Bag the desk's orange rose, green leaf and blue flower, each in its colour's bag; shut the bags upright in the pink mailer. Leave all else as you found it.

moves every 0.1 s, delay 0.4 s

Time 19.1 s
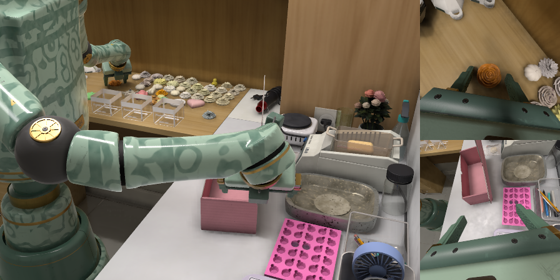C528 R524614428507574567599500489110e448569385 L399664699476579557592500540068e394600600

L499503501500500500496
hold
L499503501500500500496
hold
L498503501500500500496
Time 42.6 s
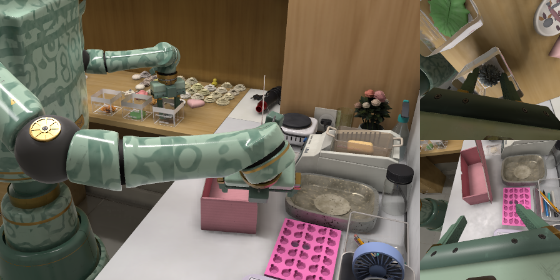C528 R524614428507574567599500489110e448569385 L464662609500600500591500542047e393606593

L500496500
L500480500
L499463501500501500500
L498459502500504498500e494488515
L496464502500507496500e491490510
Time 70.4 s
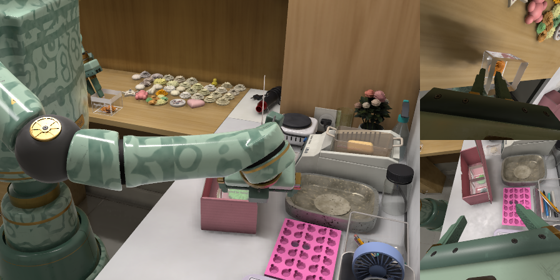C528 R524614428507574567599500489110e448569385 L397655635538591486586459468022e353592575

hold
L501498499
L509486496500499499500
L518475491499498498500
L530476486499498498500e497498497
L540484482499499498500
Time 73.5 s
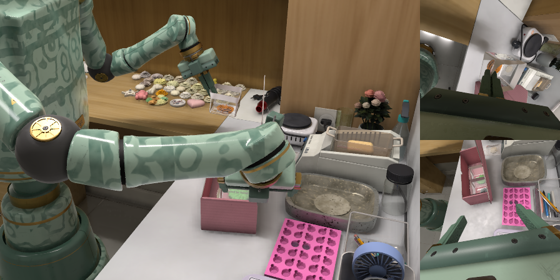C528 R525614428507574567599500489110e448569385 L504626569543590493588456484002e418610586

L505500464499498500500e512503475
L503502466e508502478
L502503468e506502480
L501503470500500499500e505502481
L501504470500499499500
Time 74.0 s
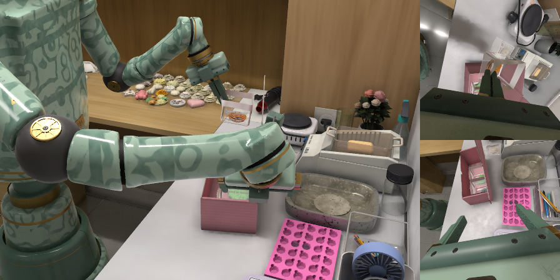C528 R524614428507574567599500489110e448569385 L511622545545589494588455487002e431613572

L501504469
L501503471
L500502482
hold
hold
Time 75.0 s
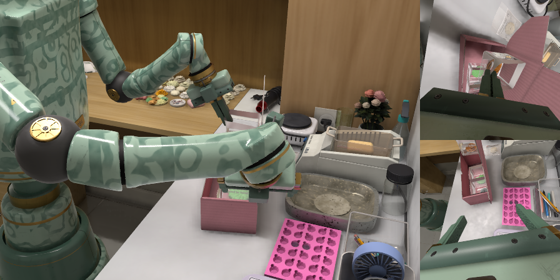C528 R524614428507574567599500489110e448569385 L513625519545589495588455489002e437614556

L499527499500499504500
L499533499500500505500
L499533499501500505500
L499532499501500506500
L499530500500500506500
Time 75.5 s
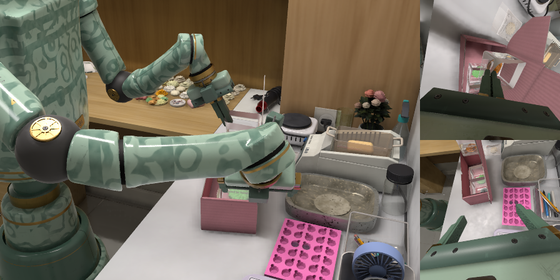C528 R524614428507574567599500489110e448569385 L513627519544590495589456490002e436614556

L499526500500500505500
L499522500500500503500
L499518500500500502500
L499515500
L500509500
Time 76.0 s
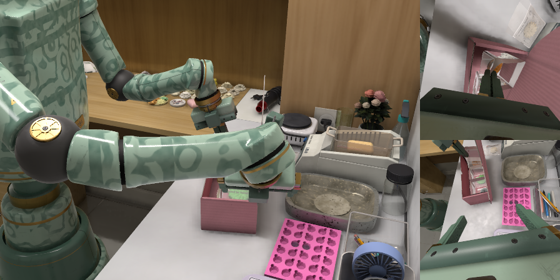C528 R524614428507574567599500489110e448569385 L513645519534594496593466490002e436614559

hold
hold
hold
hold
R500499500500500500460 L499499500500500500511
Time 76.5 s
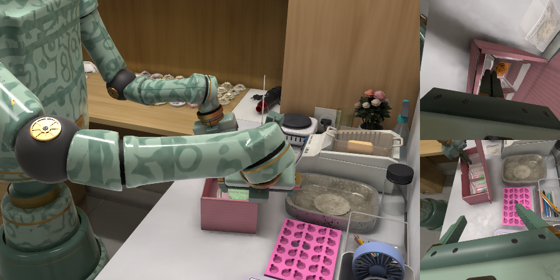C528 R524614428507574567599500489110e448569385 L513655519531595496594469490002e436613560

R500499500500500500460
R499500500500500500460
R499500500500500500464 L500500500
hold
hold
L499497500
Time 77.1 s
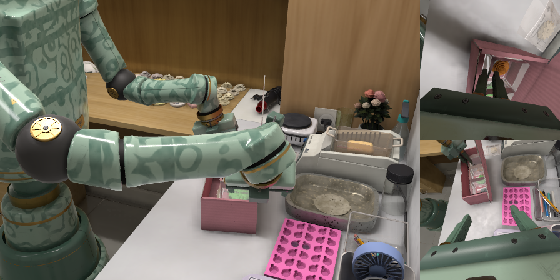C528 R525614428507574567599500489072e448569385 L512655519531595496594469489013e436613560

L497486501
L495474501
L492463502
L491457505499500501500
L495459515495501503500
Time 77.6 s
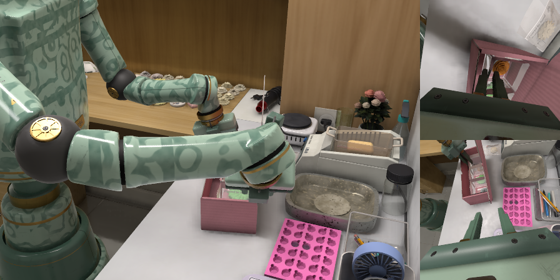C528 R524614428507574567599500489036e448569385 L512654519531595496594469489013e436613560

L501464526491502506500
L505470534488502507500
L508474536487502508500e519489526
L512478536486503508500e524480551
L516482536485503509500e524473558
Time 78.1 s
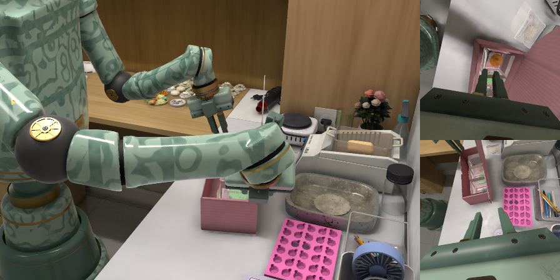C528 R524614428507574567599500489036e448569385 L509635522529595493595470490013e436614556

R500499501 L519487534485503509500
R500500501 L521490532485502509500
R501502504 L522492530485502509500
R502505509 L524493528485503508500
R502506511 L528496522486502507500e529470506
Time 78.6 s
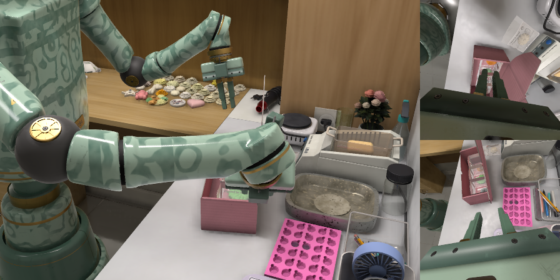C528 R524614428507574567599500489036e448569385 L514622540515594468598482491013e445606573

R502507511500501500500 L531499513488501507500e534468496
R502506510 L530503499491501505500e536470482
R502506510 L527506487494501503500
R501503506 L516505488497501502500
hold
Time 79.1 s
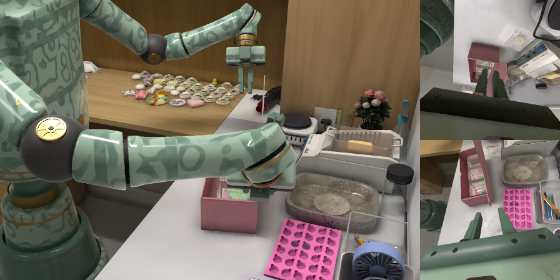C528 R525616431507574567599500489036e449570387 L527618556498581442599495490013e459592582

hold
hold
hold
hold
L500499499
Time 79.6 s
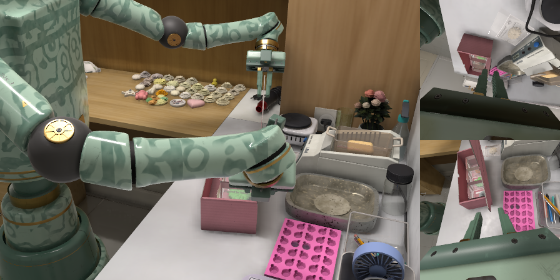C528 R526618435508574567599500488036e450571389 L538620554492574433599501488013e472579574

hold
hold
hold
R502509508500500500492 L500508493500500499515
R503518516500499500500 L500516486
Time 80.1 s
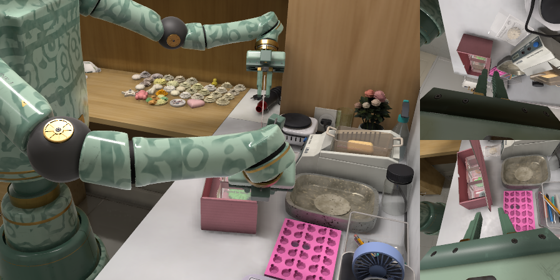C528 R526618435508574567599500488036e450571389 L538620553492574433599500489013e472579574

R503519518 L500518485
R502516515 L499515486
R500515514 L498514487
R500514512 L498512488
R501508508 L498507493
L499503498
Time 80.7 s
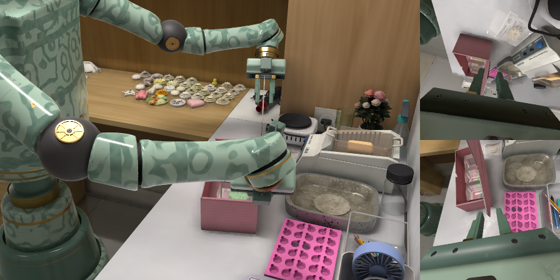C528 R528624440507574567599500489028e452574394 L539625549493574433599500489028e472581572

hold
hold
hold
hold
hold
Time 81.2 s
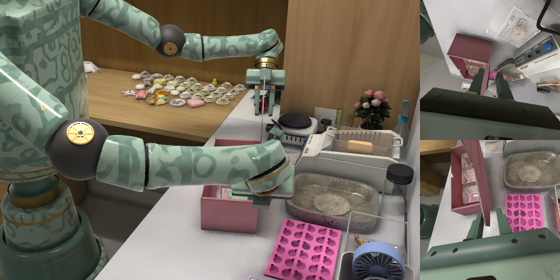C528 R528630445507574567599500489028e453577398 L538631544493574433599500489028e471584569

L499499501
hold
hold
hold
R499499500500500500472 L500499500500500500472
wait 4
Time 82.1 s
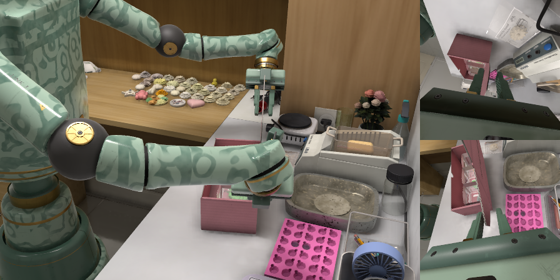C528 R528630445507574567599500489028e453577398 L538630544493574433599500489028e471584569

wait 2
Le499500505
hold
R498500500500503500500 L498500500500497500500e493506510
R495500501499510500500 L494500500500490500500
R491501502499515501500 L490500500500484500500
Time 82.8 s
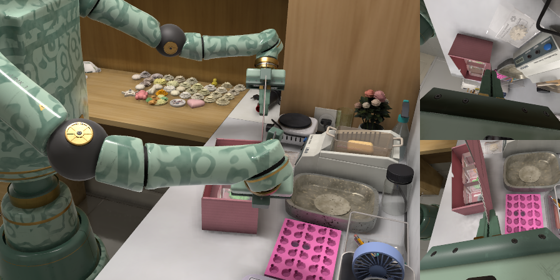C528 R528630445507574567599500489001e453577398 L538630544492574433599500489001e471583569

R489501503500518501500 L489500499500482500500
R489501504500518500500 L489500498500482500500
R490501504500518500500e482499480 L490500497499482500500
R490501505500518501500 L490500497499482500500
R490501506500518501500 L490500496500482500500
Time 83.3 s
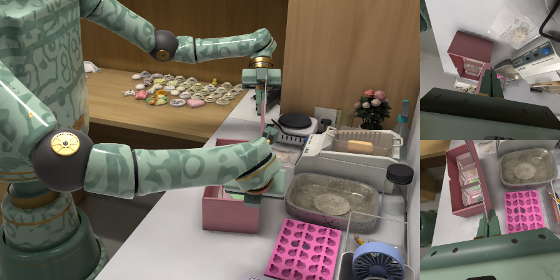C528 R526630446516574565597500476001e448579391 L536630545501575433600500502001e463591575

R491502506499518501500 L491500496500482500500
R492502507499517501500 L491500495499482500500
R492502507500517501500 L492500495499482500500e476515493
R492502508500517501500 L492500494499482501500
R493502509499517501500 L492500493500482501500
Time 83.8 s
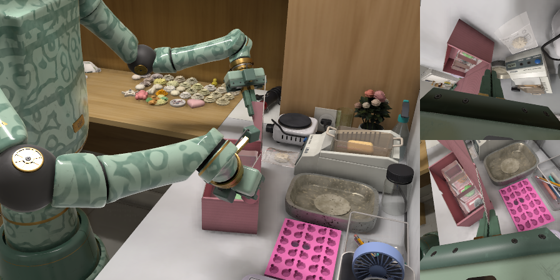C528 R521629448538574556583499444001e438579381 L531630544524575438593500536001e447602580

R494502510499517501500 L492500493500482500500
R495502510500517501500 L493500493499483500500
R496502510500517501500 L494500492499483501500
R497501510499517501500 L495499491500483501500e487510477
R497501510499517501500 L495499491500483501500
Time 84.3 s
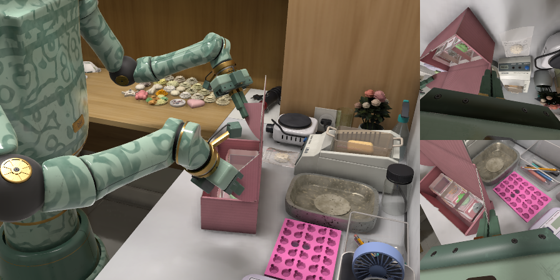C528 R517629451554574540560499420001e434582380 L526630541544574450576500565001e433610577

R497501511500517501500 L495499491499483500500
R498501511500517500500 L495500491499483500500
R499501511499516500500 L496499490499483500500
R500501511499516501500 L497499490499483501500
R500501511499517500500 L498499490499483501500
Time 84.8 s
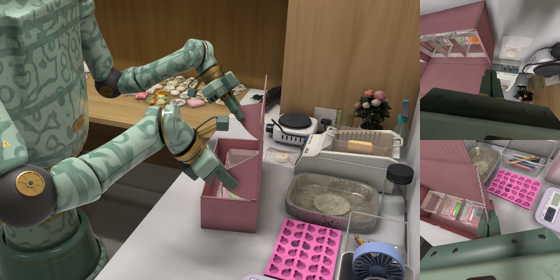C528 R515629456564574519529500404001e434591389 L523630537558574468549499587001e425616567

R500501511499517500500 L498499489499483500500
R500502509499514497500e502509526 L497501491499486497500
R496506505499507490500 L495505495498493490500
R493510502498501484500 L493509498497499484500
R492512501497499481500 L492511500497501482500
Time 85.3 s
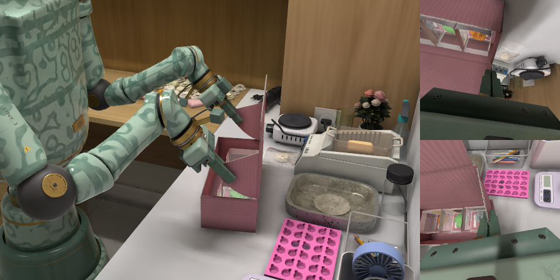C528 R514629461567574497495500400001e435600405 L521630532566574489517499599001e420618550

R493513501497499481500 L493512500497501481500
R495514501497499481500e490505496 L494513500498501481500
R495513501497499484500e493503499 L496510500498501484500
R497508500498500491500 L497505499
R499504500499500498500
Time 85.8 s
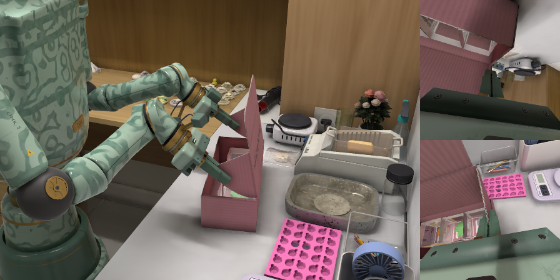C528 R512633464580559487482502402001e431605409 L519634530581558497503501600001e407619552

L500501499500501501500
hold
hold
L482491500500501501540
R500502500499499501500 L465483503501502502540
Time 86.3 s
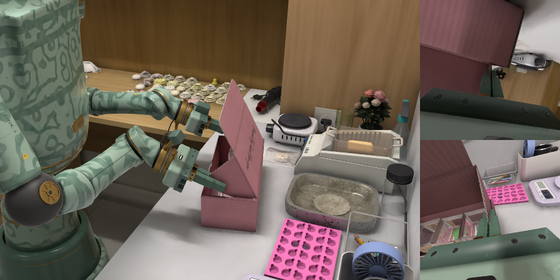C528 R510637464591539485483504402001e427607408 L517638530592538495504503600001e397618554

R499502498498497501500 L470478508503508503540
R500502496497496501500 L486480513506513505527
R501502496496495501500 L497482514508516506500
R500502495496494502500 L502483514508517506500
L503483514508517506500
